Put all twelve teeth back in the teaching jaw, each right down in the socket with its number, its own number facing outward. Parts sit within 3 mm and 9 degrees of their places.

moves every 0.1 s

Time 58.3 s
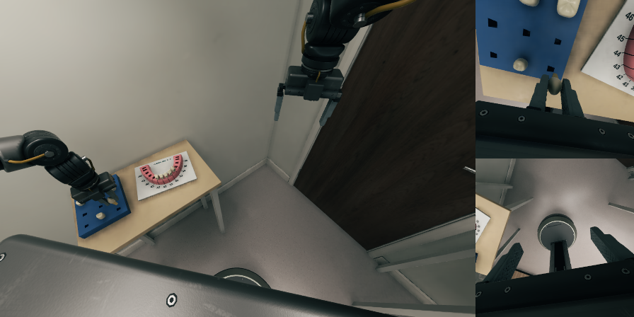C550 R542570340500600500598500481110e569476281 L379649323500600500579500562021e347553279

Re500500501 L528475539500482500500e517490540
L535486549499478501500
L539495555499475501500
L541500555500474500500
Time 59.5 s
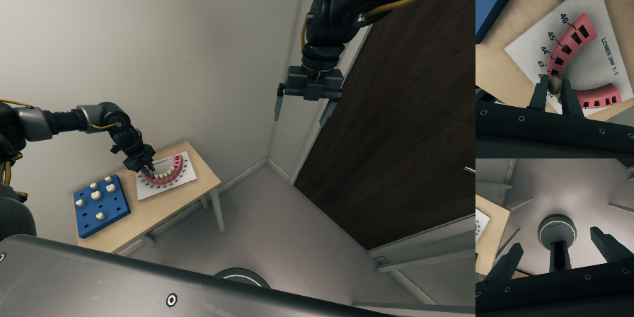C550 R542570340500600500598500481110e569476281 L404653356500600499535501594021e371554314

hold
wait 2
L499501500
L499503500
L499505500
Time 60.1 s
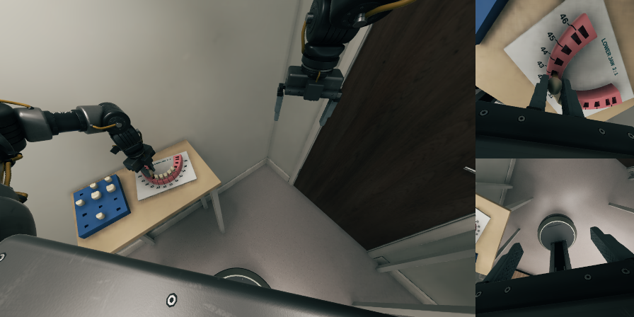C550 R542570340500600500598500481110e569476281 L403653356500600499535500594021e371554314

L500506500
L500506500
L501506500
L500506500
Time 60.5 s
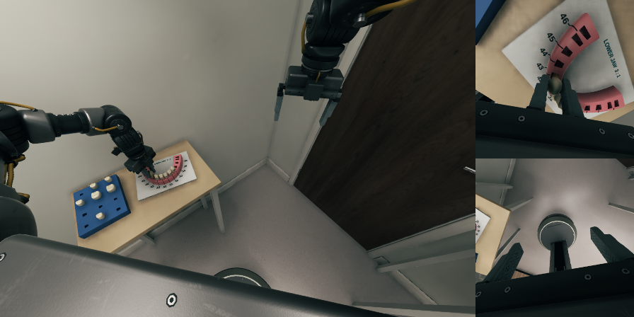C550 R542570340500600500598500481110e569476281 L403656356500600499535501594021e371555315

L500506499
L500506499
L501506500
L501506500
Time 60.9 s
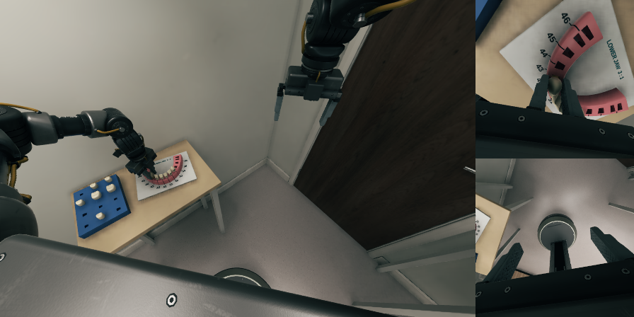C550 R542570340500600500598500481110e569476281 L403658356500600499535501594021e372557315

L500506500
L500507500
L500507500
L500506500
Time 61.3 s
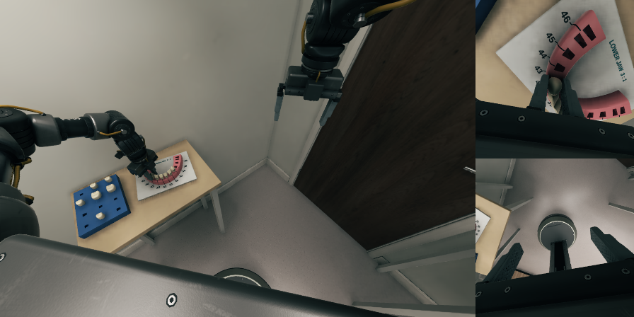C550 R542570340500600500598500481110e569476281 L403661356500600499535501594021e373558315

hold
L500501500
hold
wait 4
L500501500500500500510
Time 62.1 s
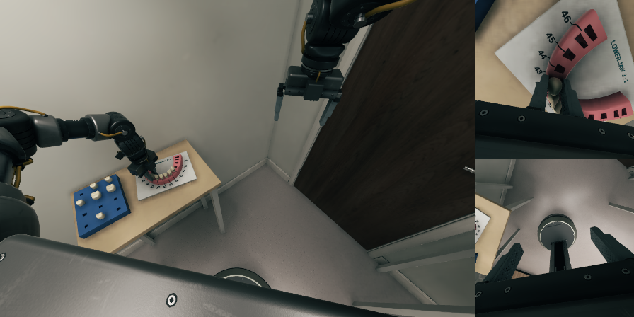C550 R542570340500600500598500481110e569476281 L403662356500600499535500594021e373558316

hold
hold
hold
L500498500
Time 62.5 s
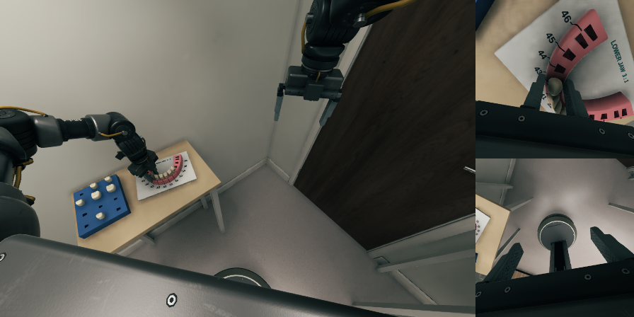C550 R542570340500600500598500481110e569476281 L403662356500600499535501594031e373559316

L500493500
L500485500
L499477500500498500500
L497473499500495500508
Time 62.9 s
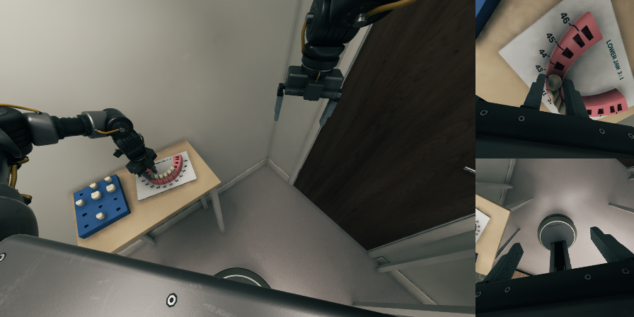C550 R542570340500600500598500481110e569476281 L403658356500600500535500594031e371556315

L491477499500487500500
L484485498500477500500
L475493499500464500500
L469497498500456500500
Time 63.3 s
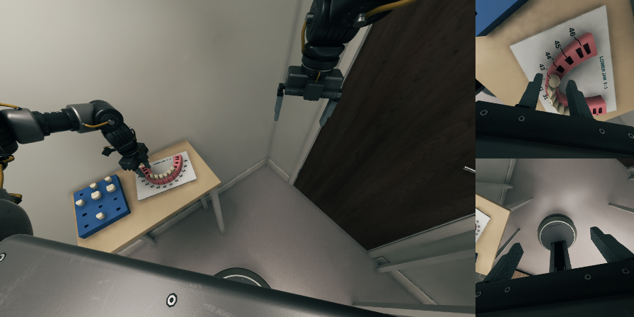C550 R542570340500600500598500481110e569476281 L398650356500600500508500600039e367554311

L466500498499451500500e488501486
L465500498500450500500e488501486
L465500499500449500500e489500485
L465500498500450500500
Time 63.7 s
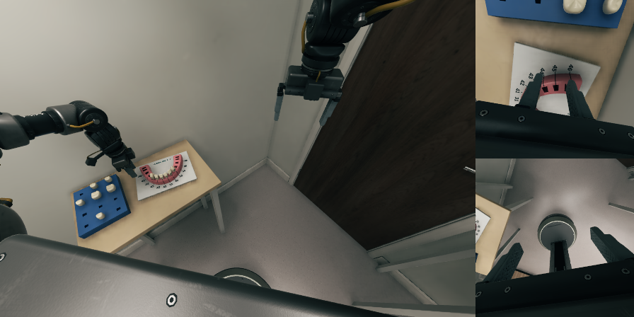C550 R542570340500600500598500481110e569476281 L385650355500600500447500585039e363554305

L465500498500450500500
L465500498500450500500
L465499498500450500500
L465500498500449500500
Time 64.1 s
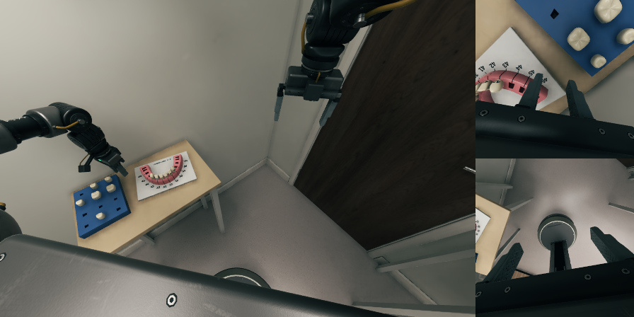C550 R542570340500600500598500481110e569476281 L373651355501600500409501542039e359556301

L465500498500449500500
L466502498500450501500
L468505498500454501500e498503498
L471508498500458500500e500502499
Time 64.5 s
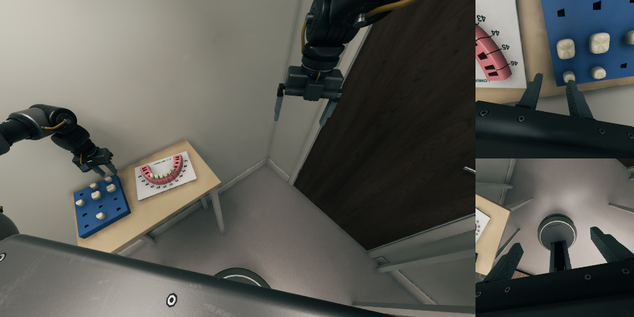C550 R542570340500600500598500481110e569476281 L358651354500600500405500470039e358557298

L479508499500469500500
L487507499500480500500
L494505500
hold
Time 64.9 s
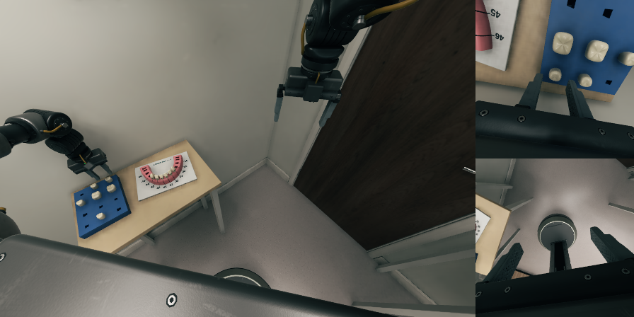C550 R542571340500600500598500481110e569476281 L353655354501600500418501443039e358559299

hold
L501499500500500500500
hold
L500505500
L500513499
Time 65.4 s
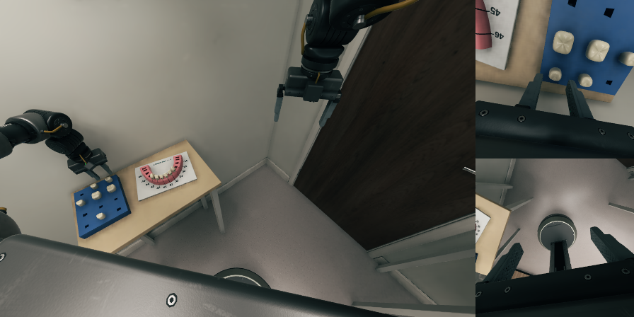C550 R542571340500600500598500481110e569476281 L352656354501600500418501442039e358559299

L501520499
L501522500
L500520500
L500514500500500500480
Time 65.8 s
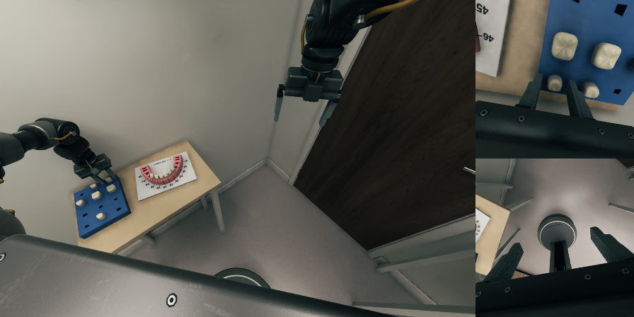C550 R542571340500600500598500481110e569476281 L352664354501600500418501442039e360563301

L500507500
hold
hold
hold
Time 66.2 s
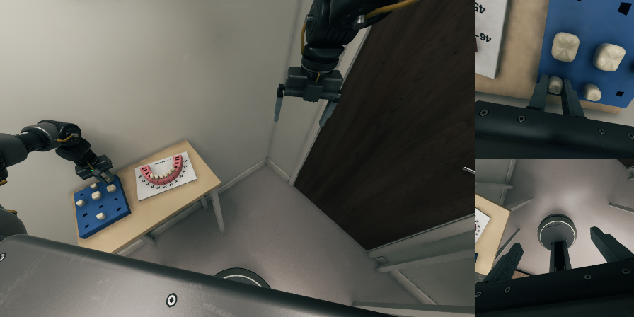C550 R542571340500600500598500481110e569476281 L352665354501600500418501442022e361564301

L500495500
L500488500
L501476500500501501500
L502466500500502501500
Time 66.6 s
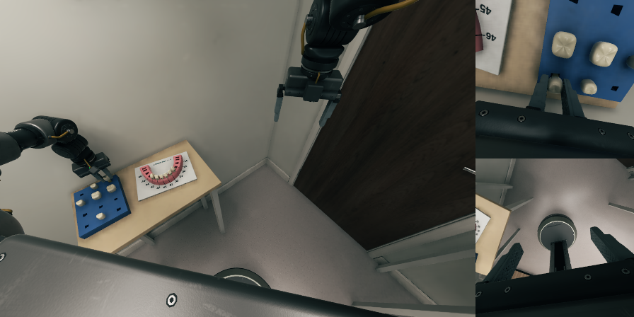C550 R542571340500600500598500481110e569476281 L352661354500600500418500443022e360562300

L507460501500509500500
L512461502500518500500
L521470505500531500500
L527482507500541500500
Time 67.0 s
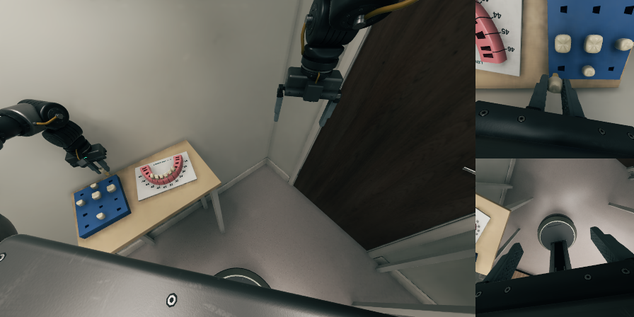C550 R542571340500600500598500481110e569476281 L356647355500600501408500461022e357556298

L532492508499548500500e506493511
L533498509500550500500e507494514
L534499508500551500500
L535499508500552499500
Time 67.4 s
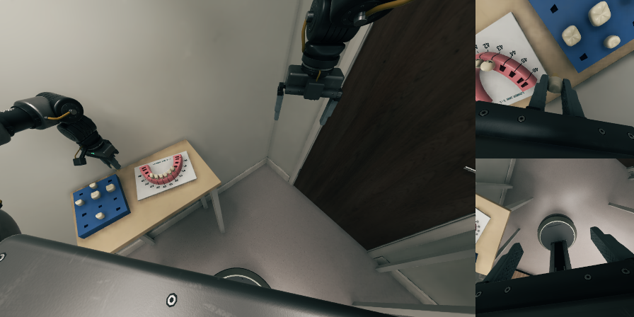C550 R542570340500600500598500481110e569476281 L370644358500600501405500532022e360553301

L534500507499552500500
L534500508499552500500
L533500508500552500500
L534500509500551499500e514494517
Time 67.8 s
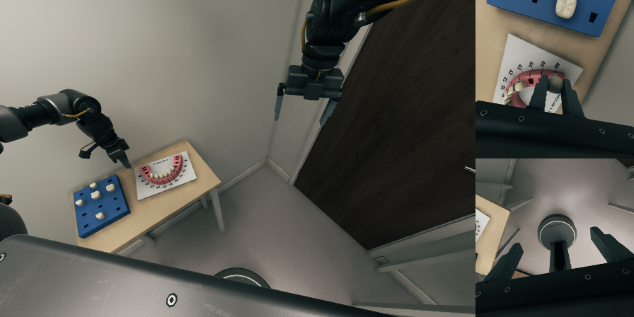C550 R542570340500600500598500481110e569476281 L383644361500600500446501584022e364552307

L534500509500552499500
L534499508500552500500
L533500507500552500500
L534499508501552500500
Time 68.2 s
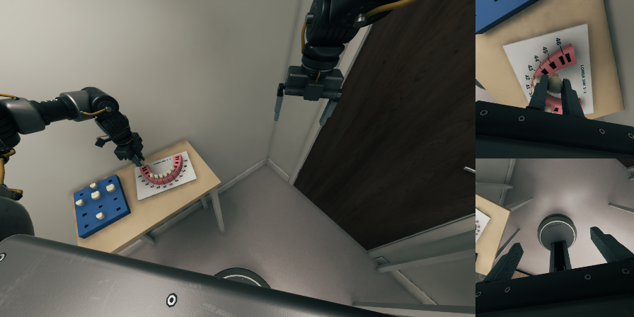C550 R542570340500600500598500481110e569476281 L395644364500600499511501599022e370551314

L534500508500552500500
L534500508500552500500e520493519
L534500509500551500500e523492519
L534499508500551500500e523492518
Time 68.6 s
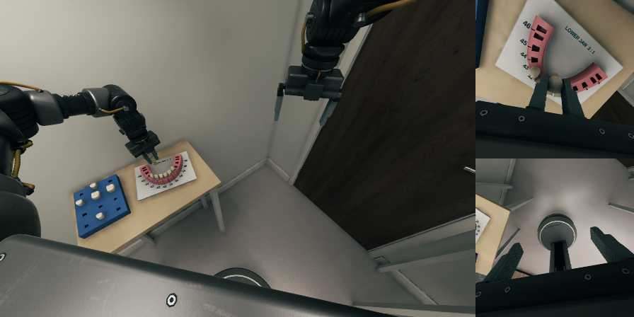C550 R542570340500600500598500481110e569476281 L408644367500600499571501570022e378548320

L534499508500551500500e523494517
L534500508500552500500e524494517
L531503508500548499500e523496515
L527506507500542499500e524496514
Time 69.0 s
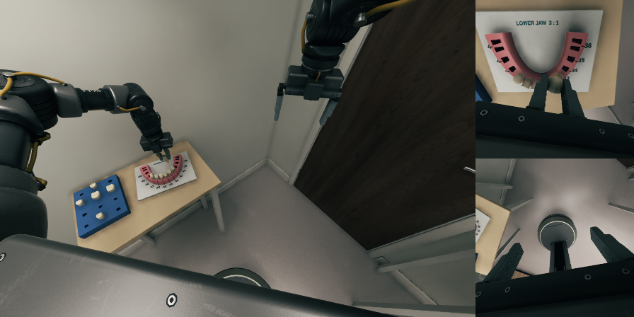C550 R542570340500600500598500481110e569476281 L419644369500600500598501519022e387546327

L520513504500532500500e518503511
L513517503500520500500
L506520501500510500500
L501515501
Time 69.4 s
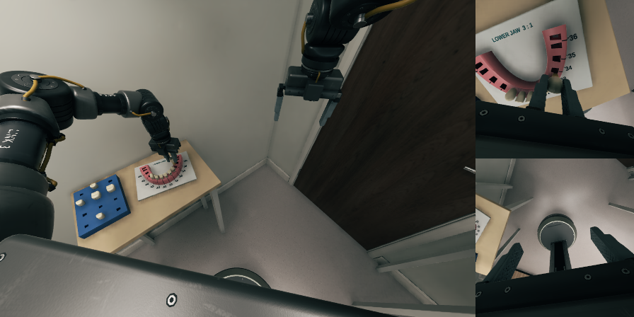C550 R542570340500600500598500481110e569476281 L425651371499600499599501487022e393549330

L500510500
L500504500
hold
hold
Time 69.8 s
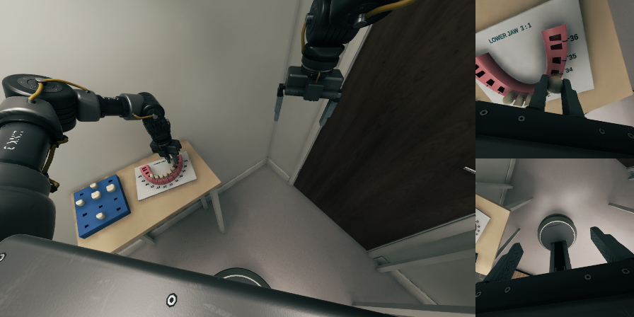C550 R542570340500600500598500481110e569476281 L425653371499600499599500487022e394550330

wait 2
L499502500
L499503500
L500505500
L501506500
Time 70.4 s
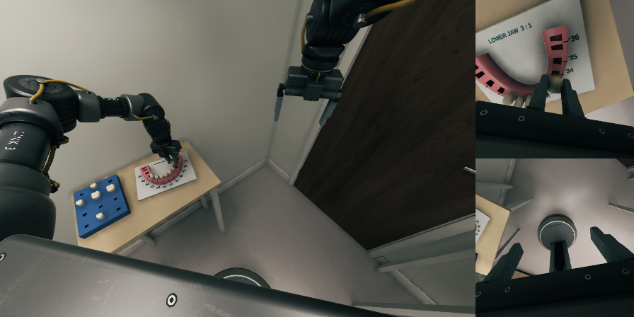C550 R542570340500600500598500481110e569476281 L425654371500600499599500488022e394551331

L501507500
L500506500
L500506501
L500506500
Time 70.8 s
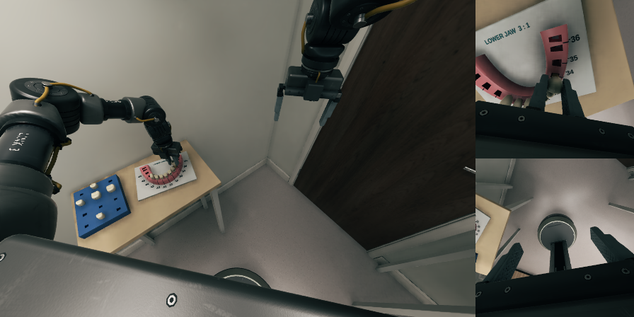C550 R542570340500600500598500481110e569476281 L425657371499600499599500488022e395553331

L500507500
L500506499
L500506500
L500506500
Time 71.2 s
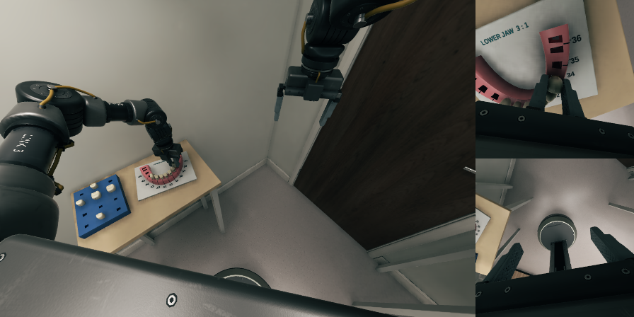C550 R542570340500600500598500481110e569476281 L425659371499600499599500488022e395554331

L500506500
L500506500
L500506500
hold
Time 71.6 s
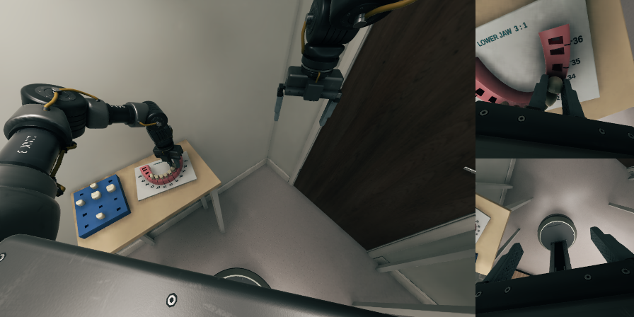C550 R542570340500600500598500481110e569476281 L425662371500600499599500488022e396556331

hold
L500500500
hold
hold
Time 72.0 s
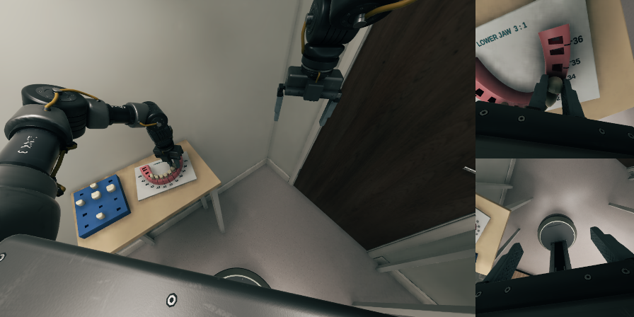C550 R542570340500600500598500481110e569476281 L425662371499600499599500488022e396556331

hold
hold
L500500500500500500510
hold
hold
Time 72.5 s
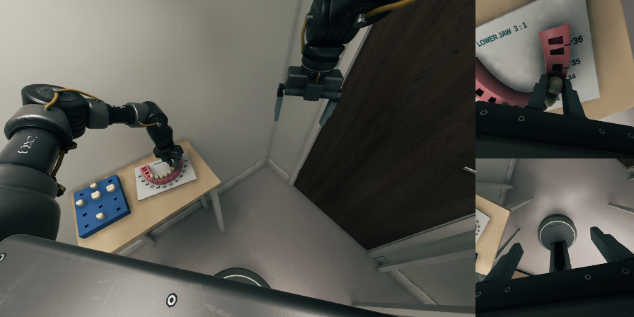C550 R542570340500600500598500481110e569476281 L425662371500600499599500488031e396556331

hold
hold
hold
L500496500
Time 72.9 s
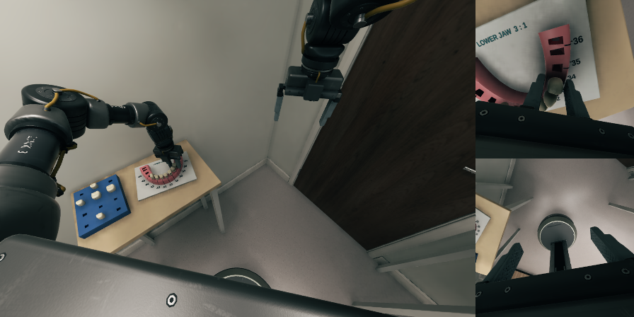C550 R542570340500600500598500481110e569476281 L425662371500600499599500488032e396556331

L500490500
L500482499
L499476498500499500500
L493475492500497500507
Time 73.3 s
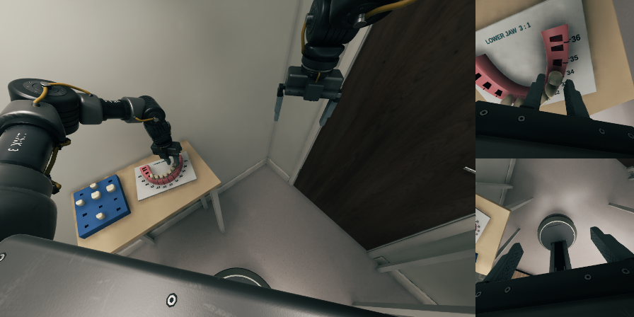C550 R542570340500600500598500481110e569476281 L425655371500600500599500488032e394553330

L484480484500494500500
L473488472500491500500
L462495462500487500500
L455499455500484500500
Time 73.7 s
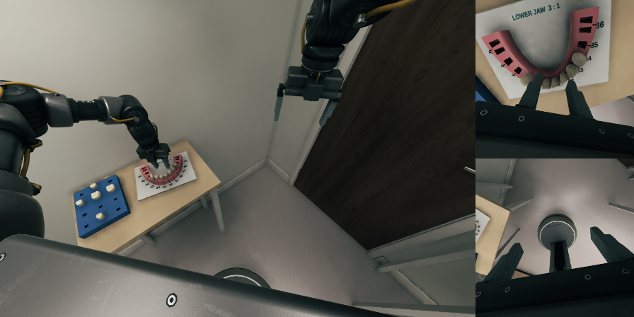C550 R542570340500600500598500481110e569476281 L416650362499600500600501499039e381549323

L452500452499483500500
L454500452499483500500e454499456
L454500451499483500500e456500452
L454500452500483500500e458501447
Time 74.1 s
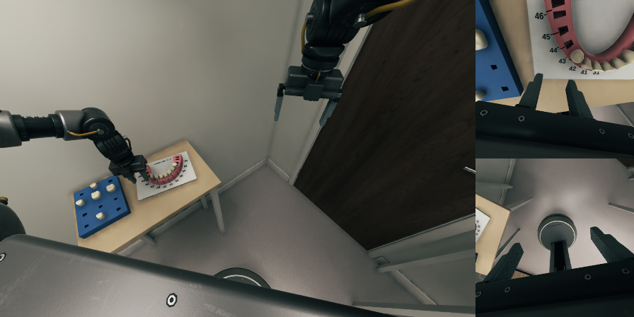C550 R542570340500600500598500481110e569476281 L396650342500600499597500524039e363549306

L453500452500484500500e461503443
L452500451500483500500
L453501452500484500500
L455503454500484500500
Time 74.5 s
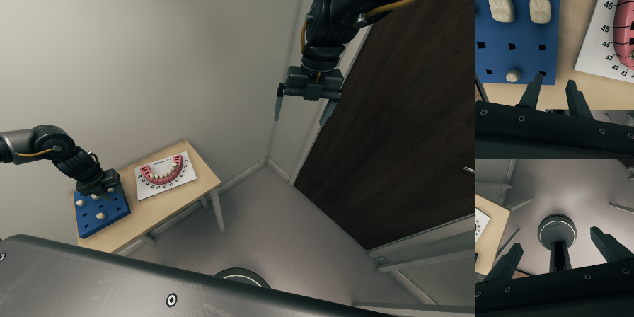C550 R542570340500600500598500481110e569476281 L378651324500600500590500544039e349551284

L459507457499485500500
L466509464499487500500
L476508475500491500500
L486505486500495501500
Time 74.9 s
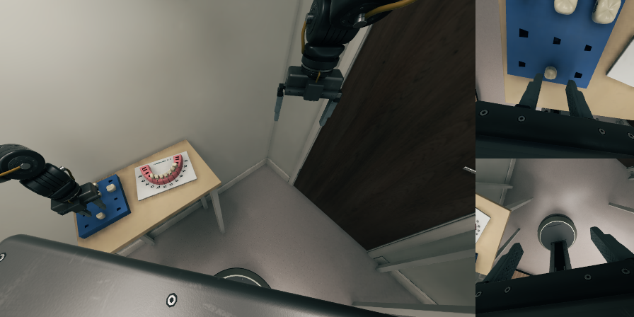C550 R542570340500600500598500481110e569476281 L366654312501600500582500557039e344553266

hold
L499501499
hold
hold
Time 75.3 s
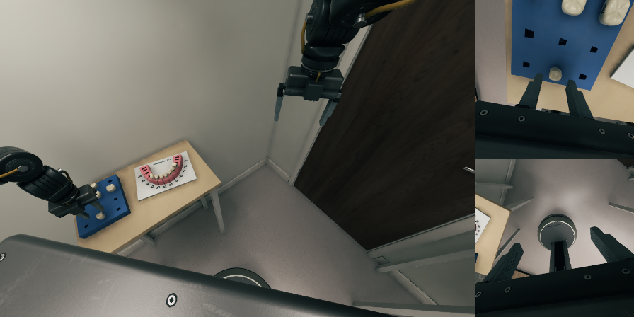C550 R542570340500600500598500481110e569476281 L365654311500600499581501558039e343554264

L501508500
L500516500
L500522500
L500523500
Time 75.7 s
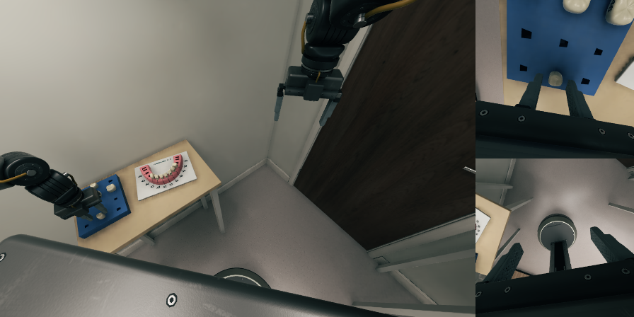C550 R542570340500600500598500481110e569476281 L365660311500600499581501558039e344554267

L501518501
L500512500500500500480
hold
hold
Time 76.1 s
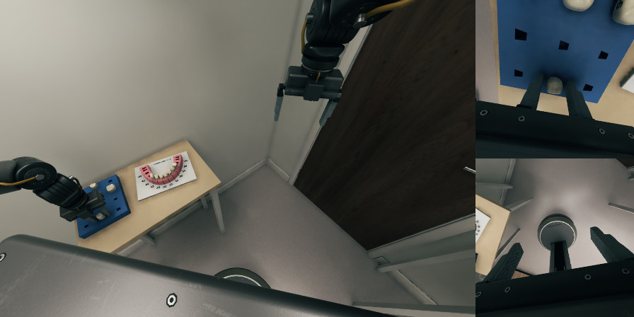C550 R542570340500600500598500481110e569476281 L365664311500600499581501558030e345554271

hold
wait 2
L500499500
L500492500
L501483500
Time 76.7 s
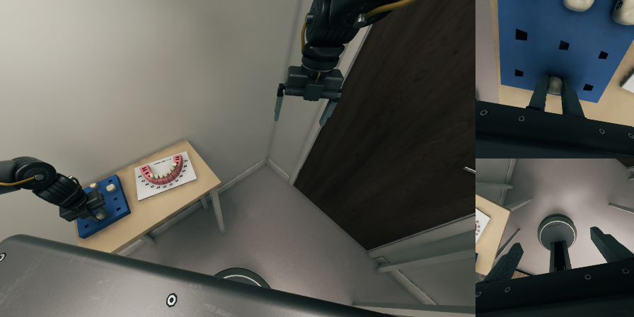C550 R542570340500600500598500481110e569476281 L365664311500600499581501558022e345554270

L502471501
L504463504500499500500
L509461514500497500500
L517464525500494500500
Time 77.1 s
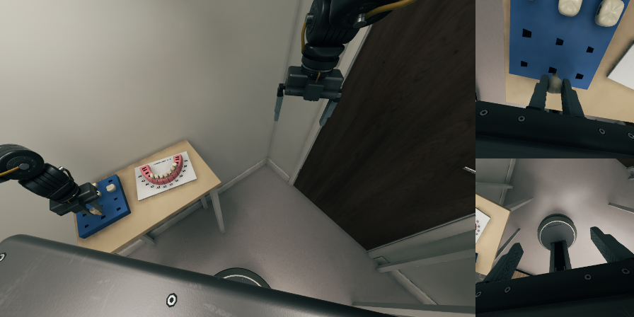C550 R542570340500600500598500481110e569476281 L366653312500600499581501559022e343553266

L528475540500491500500
L534486550500489500500
L538495556499488500500
L539498557499488500500
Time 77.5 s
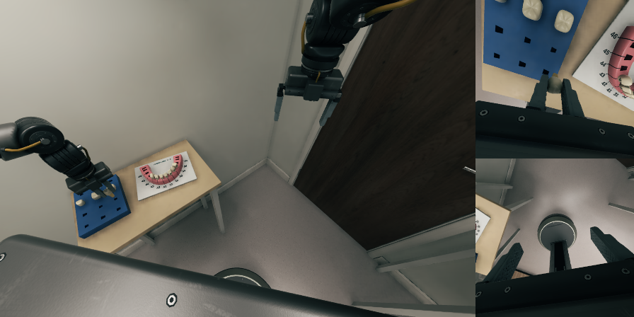C550 R542570340500600500598500481110e569476281 L378644330500600499572501569022e349551283

L540499557500488500500
L539501554500488500500
L535504550501489500500
L530509543501490500500
